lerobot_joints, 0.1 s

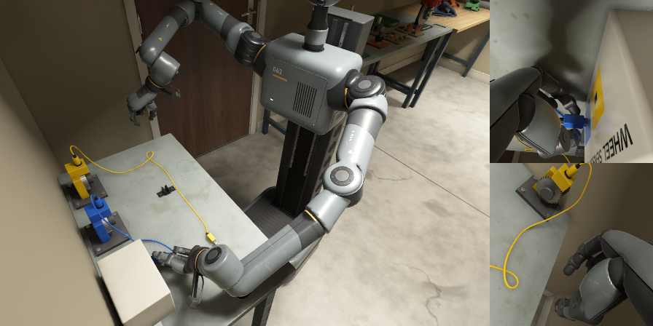R joints 95 114 -100 125 -116 67 -128, 450 -402 150, -12 -25 -96, 94 -33 -3, 19, tips 16 21 124, 26 71 125, 6 43 75, -13 40 67. L joints 65 33 -81 40 -30 56 -66, 720 21 50, 42 -90 -7, 38 11 92, 6, tips 12 -33 122, 25 -65 125, 6 -45 64, -14 -43 57. Torso joints 599. Base. Camera 880 417 769, -57 -45 -69, -66 75 5
{"right_j1.pos": 95.2, "right_j2.pos": 114.5, "right_j3.pos": -100.0, "right_j4.pos": 125.4, "right_j5.pos": -116.4, "right_j6.pos": 66.5, "right_j7.pos": -127.9, "right_grip.pos": 20, "right_thumb_x.pos": 16.4, "right_thumb_y.pos": 21.3, "right_thumb_z.pos": 123.6, "right_index_x.pos": 25.7, "right_index_y.pos": 71.0, "right_index_z.pos": 125.0, "right_middle_x.pos": 5.6, "right_middle_y.pos": 43.5, "right_middle_z.pos": 74.6, "right_ring_x.pos": -13.1, "right_ring_y.pos": 40.2, "right_ring_z.pos": 66.7, "left_j1.pos": 64.6, "left_j2.pos": 33.5, "left_j3.pos": -81.0, "left_j4.pos": 39.9, "left_j5.pos": -30.1, "left_j6.pos": 55.7, "left_j7.pos": -66.2, "left_grip.pos": 6, "left_thumb_x.pos": 12.2, "left_thumb_y.pos": -32.7, "left_thumb_z.pos": 122.0, "left_index_x.pos": 25.1, "left_index_y.pos": -64.5, "left_index_z.pos": 124.6, "left_middle_x.pos": 5.6, "left_middle_y.pos": -45.0, "left_middle_z.pos": 63.7, "left_ring_x.pos": -13.6, "left_ring_y.pos": -43.0, "left_ring_z.pos": 56.6, "t1.pos": 598.8, "forward.pos": 0.0, "left.pos": 0.0, "turn_left.pos": 0.0}

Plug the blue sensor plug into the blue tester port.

{"right_j1.pos": 95.2, "right_j2.pos": 114.4, "right_j3.pos": -100.0, "right_j4.pos": 125.4, "right_j5.pos": -116.5, "right_j6.pos": 66.6, "right_j7.pos": -127.8, "right_grip.pos": 21, "right_thumb_x.pos": 16.8, "right_thumb_y.pos": 21.2, "right_thumb_z.pos": 123.6, "right_index_x.pos": 26.2, "right_index_y.pos": 70.8, "right_index_z.pos": 125.0, "right_middle_x.pos": 5.6, "right_middle_y.pos": 43.4, "right_middle_z.pos": 74.7, "right_ring_x.pos": -13.3, "right_ring_y.pos": 40.3, "right_ring_z.pos": 65.9, "left_j1.pos": 64.5, "left_j2.pos": 33.5, "left_j3.pos": -81.0, "left_j4.pos": 40.0, "left_j5.pos": -30.1, "left_j6.pos": 55.6, "left_j7.pos": -66.2, "left_grip.pos": 7, "left_thumb_x.pos": 13.2, "left_thumb_y.pos": -30.7, "left_thumb_z.pos": 122.0, "left_index_x.pos": 25.1, "left_index_y.pos": -64.5, "left_index_z.pos": 125.6, "left_middle_x.pos": 5.6, "left_middle_y.pos": -44.0, "left_middle_z.pos": 66.7, "left_ring_x.pos": -13.6, "left_ring_y.pos": -41.9, "left_ring_z.pos": 58.6, "t1.pos": 598.8, "forward.pos": 0.0, "left.pos": 0.0, "turn_left.pos": 0.0}
